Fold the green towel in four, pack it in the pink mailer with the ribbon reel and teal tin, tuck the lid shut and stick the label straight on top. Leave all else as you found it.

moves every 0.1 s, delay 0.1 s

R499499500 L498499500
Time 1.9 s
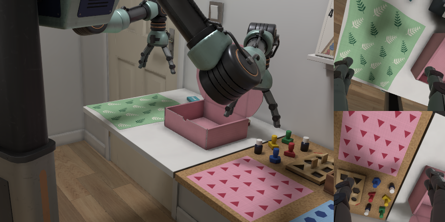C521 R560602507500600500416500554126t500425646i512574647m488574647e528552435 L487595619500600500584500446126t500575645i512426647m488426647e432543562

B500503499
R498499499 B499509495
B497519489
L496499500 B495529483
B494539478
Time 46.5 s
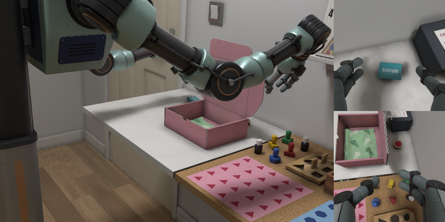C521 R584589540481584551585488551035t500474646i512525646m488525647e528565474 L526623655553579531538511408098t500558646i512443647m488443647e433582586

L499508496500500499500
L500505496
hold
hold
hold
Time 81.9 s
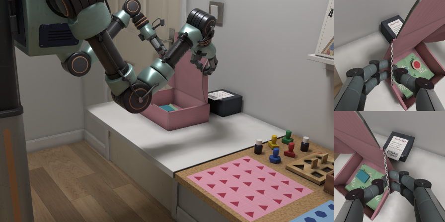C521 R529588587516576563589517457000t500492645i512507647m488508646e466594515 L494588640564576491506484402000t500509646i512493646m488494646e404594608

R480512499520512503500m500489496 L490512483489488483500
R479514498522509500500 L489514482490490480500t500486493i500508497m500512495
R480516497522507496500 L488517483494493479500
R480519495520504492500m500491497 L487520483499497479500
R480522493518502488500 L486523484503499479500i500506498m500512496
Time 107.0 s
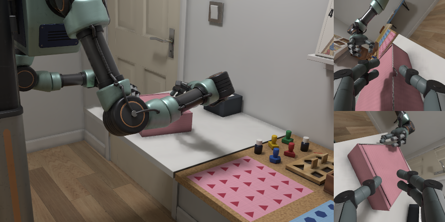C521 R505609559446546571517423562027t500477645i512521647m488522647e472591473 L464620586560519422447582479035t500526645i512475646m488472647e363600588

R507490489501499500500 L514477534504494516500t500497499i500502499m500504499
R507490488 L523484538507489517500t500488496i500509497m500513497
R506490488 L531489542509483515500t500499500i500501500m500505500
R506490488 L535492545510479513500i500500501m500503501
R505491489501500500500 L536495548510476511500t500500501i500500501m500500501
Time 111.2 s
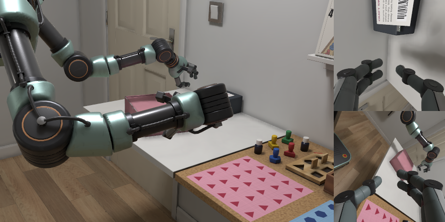C521 R495591464468545583534423555027t500477645i512521647m488522647e437572394 L524612627554563556447577464023t500520645i512480647m488480646e417586573

B474484468
L500501504 B487491483
R501500503500500500500
R502500504
hold
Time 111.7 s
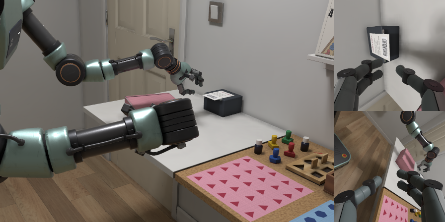C521 R487591451474545585537423552027t500477645i512521647m488522647e425572385 L527613612557564552444576468023t500520645i512480647m488480646e416586564

hold
hold
hold
hold
hold
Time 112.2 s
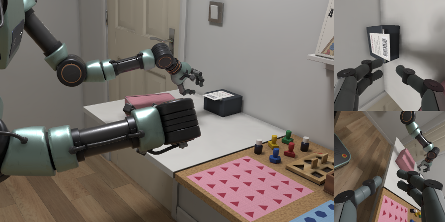C521 R487591451473545585537423552027t500477645i512521647m488522647e425572384 L526612612557563552445577468023t500520645i512480647m488480646e416586564

hold
hold
L505503501501500495500
L512509502502500490500
L519517503504500485500
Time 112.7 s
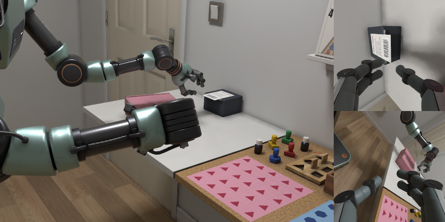C521 R487591451473545585537423552027t500477645i512521647m488522647e425572384 L529615612561559553450581469023t500520645i512480647m488480646e416586564

L522519504504501482500
L518520503503501486500
L511515503501501493500
L509509505
L510504509500500499500
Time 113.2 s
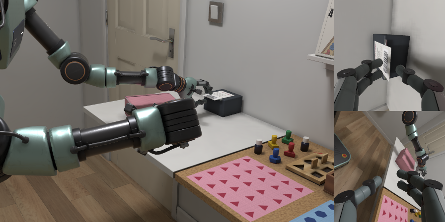C521 R487591451473545585537423552027t500477645i512521647m488522647e425572384 L538623614571544555465590473023t500520645i512480647m488480646e420583565

L510501509
L507501507
L503499504
hold
hold
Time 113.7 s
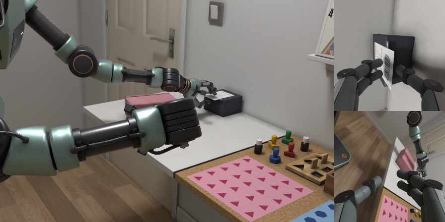C521 R487591451473545585537423552027t500477645i512521647m488522647e425572384 L542624617571544555465590473023t500520645i512480647m488480646e424579568

hold
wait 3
L498498501
hold
hold
hold
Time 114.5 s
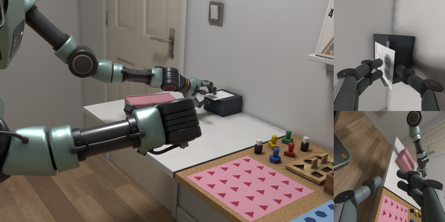C521 R487591451473545585537423552027t500477645i512521647m488522647e425572384 L541624617571544555465590473023t500520645i512480647m488480646e424579568

Lt500496500i500506500m500504500
hold
Lt500496500m500504500
Lt500496500i500506499m500505500
Lt500496500i500506499
Lt500496500i500505500m500505500
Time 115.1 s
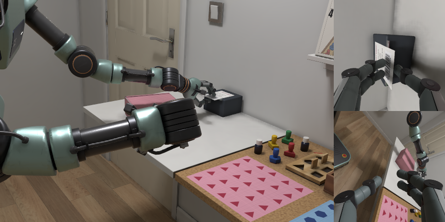C521 R487591451473545585537423552027t500477645i512521647m488522647e425572384 L541624617571544555465590473011t500515645i512488646m488486646e424579568

Lt500496500i500504500m500505500
Lt500496500i500504500m500505500
Lt500496500i500505500m500505500
Lt500496500i500505500m500505500
Lt500500499i500501500m500501500
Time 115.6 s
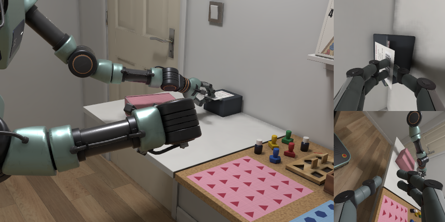C521 R487591451473545585537423552027t500477645i512521647m488522647e425572384 L541623617571544555465590473000t500510646i512493647m488493647e424579568

Lt500497498i500503498m500502498
Lt500493496i500505497m500504497
Lt500490496i500507496m500506497
Lt500492497
hold
hold
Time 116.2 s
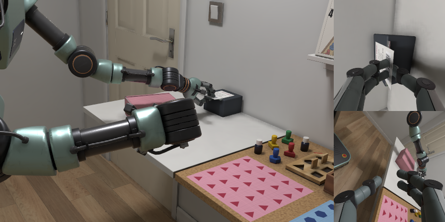C521 R487591451473545585537423552027t500477645i512521647m488522647e425572384 L542623617571544555465590473000t500508644i512493646m488493646e424579568

hold
hold
hold
hold
L499499500i500508497
hold
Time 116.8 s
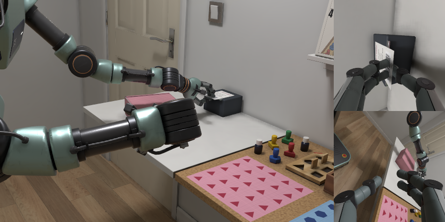C521 R487591451473545585537423552027t500477645i512521647m488522647e425572384 L542623617571544555465590473000t500508644i512493646m488493646e424579568

hold
L498497500500500499500
L498495500
L498491500501500498500
L497486499502500497500
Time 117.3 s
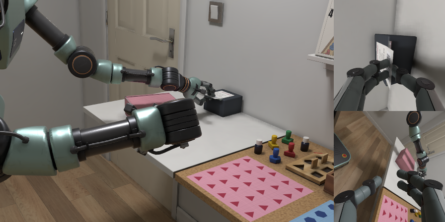C521 R487591451473545585537423552027t500477645i512521647m488522647e425572384 L542622618572542555467591474000t500508644i512494646m488493646e423580567

L497482499503501496500
L497478499503501496500
L498470500503500495500
L498465500504500495500
L498462500504500495500
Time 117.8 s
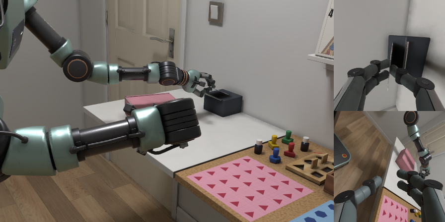C521 R487591451473545585537423552027t500477645i512521647m488522647e425572384 L541609617575534557473594479000t500507644i512494646m488493646e419583566

L497462500503500495500
L497471500502500496500
L498480500502500498500
L499489501
hold
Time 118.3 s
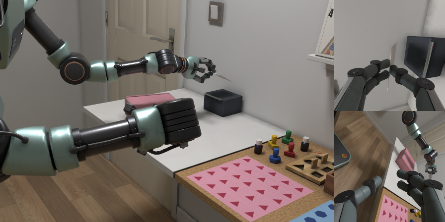C521 R487591451473545585537423552027t500477645i512521647m488522647e425572384 L541596617576528558478596483000t500507644i512494646m488493646e418585565

hold
hold
B499500500
B490499500
B475498500
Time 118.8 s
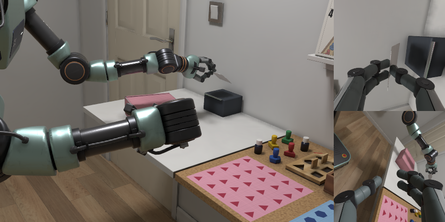C521 R487591451473545585537424552027t500477645i512521647m488522647e424572384 L540597617576528558478596483000t500507644i512494646m488493646e417585565

B460497500
B452496500
B453496501
B464497501
B483499500
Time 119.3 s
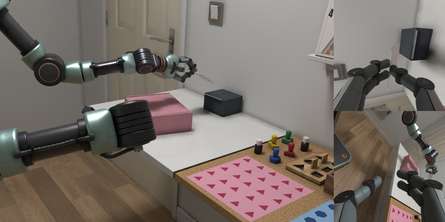C521 R464590444474545585536423552027t500477645i512521647m488522647e404572377 L517595609576527559479596484000t500507644i512494646m488493646e396585558

hold
hold
hold
hold
hold
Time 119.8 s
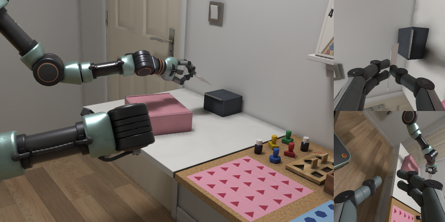C521 R467592445473545585537424552027t500477645i512521647m488522647e404572377 L520597610576528558477596483000t500507644i512494646m488493646e396585558

hold
hold
hold
hold
hold
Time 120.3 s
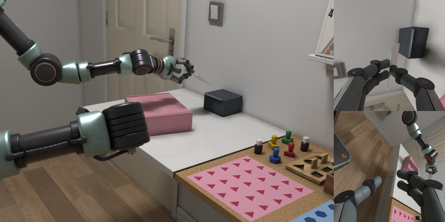C521 R466591444473545585537423552027t500477645i512521647m488522647e403572377 L519597610576528558478596483000t500507644i512494646m488493646e396585558

L491498497500501500500
L483500493499503501500
L472503488499506502500
L463503484499508502500
L456503480498509503500
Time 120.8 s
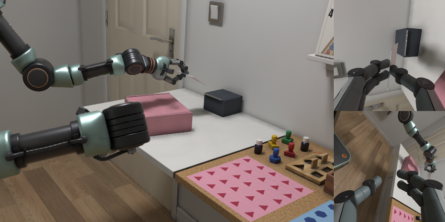C521 R465591444473545585537423552027t500477645i512521647m488522647e403572377 L509598605580530552474595484000t500507644i512494646m488493646e385592556

L452503478498510503500
L452503478498510503500
L454505479498510503500
L459508481498509504500
L466513485497507506500
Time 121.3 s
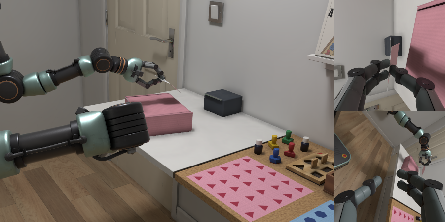C521 R465591444473545585537423552027t500477645i512521647m488522647e403572377 L486600592585537537466593486000t500507644i512494646m488493646e361600553

L478519491497504508500
L487524495496502510500
L494526498496501511500
L496524500496500510500
L497518500497500508500
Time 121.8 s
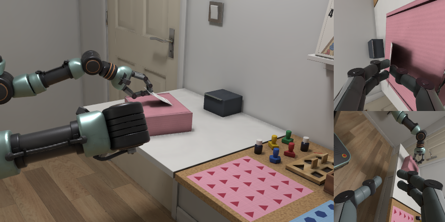C521 R465591444473545585537423552027t500477645i512521647m488522647e404572377 L480612589579553530451585481000t500507644i512494646m488493646e358600554

L497512500498500505500
L498505501
L499502501500500501500
hold
L499499500
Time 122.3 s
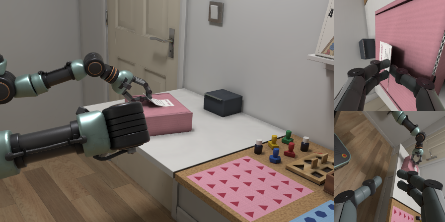C521 R465591444473545585537423552027t500477645i512521647m488522647e403572377 L479616589577557529446582480000t500507644i512494646m488493646e359600554

L499498500499500501500t500496498i500505497
L500496501498500504500t500499499i500502499m500502499
L502494502497500509500t500501500i500499500m500499500
L504495503494500517500t500502500i500498500m500497500
L506496503492499523500t500503500i500496500m500496500
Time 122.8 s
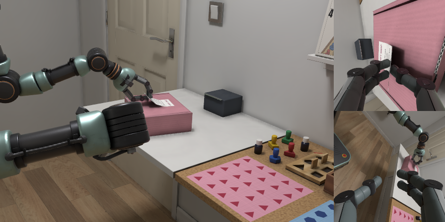C521 R465591444473545585537423552027t500477645i512521647m488522647e403572377 L480615589568568526436573476000t500509644i512494646m488493646e366599557

L507497503490500527500t500505500i500495500m500495500
L507498503489500529500t500512501i500488501m500490501
L506499504489500529500t500514501i500489501m500490501
L506499503490500529500t500513501
L505501503491500527500t500510500
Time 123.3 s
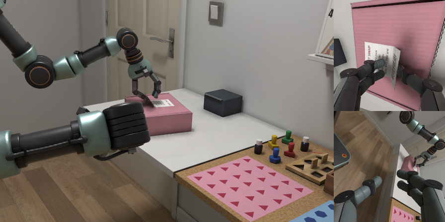C521 R465591444473545585537423552027t500477645i512521647m488522647e403572377 L483616590527596510411528465024t500523645i512482647m488482647e394584566

L504501502491500525500t500506500
L503502502492500522500t500503500i500499500
L502503501494500518500t500500501
L500505501495500514500t500498501
L498507500497500509500t500496501
